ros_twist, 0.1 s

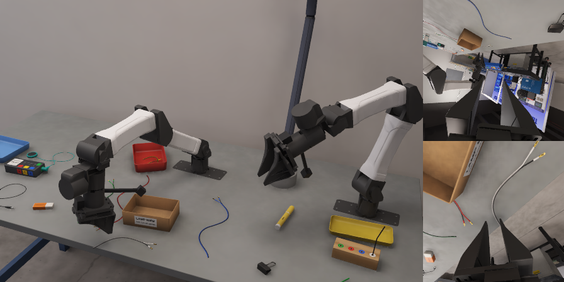R 536 -351 43, 10 -6 -99, 56 83 0, 25. L 323 34 199, 56 -67 -48, 74 67 -8, 40. Camera 1331 344 830, -81 -38 -45, -43 90 1

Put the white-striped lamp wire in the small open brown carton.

right_twist: {linear: {x: -0.010, y: 0.009, z: -0.091}, angular: {x: 0.01, y: 0.08, z: 0.00}}
right_gripper: {position: 0.025}
left_twist: {linear: {x: 0.000, y: 0.000, z: 0.000}, angular: {x: -0.02, y: -0.02, z: 0.01}}
left_gripper: {position: 0.040}
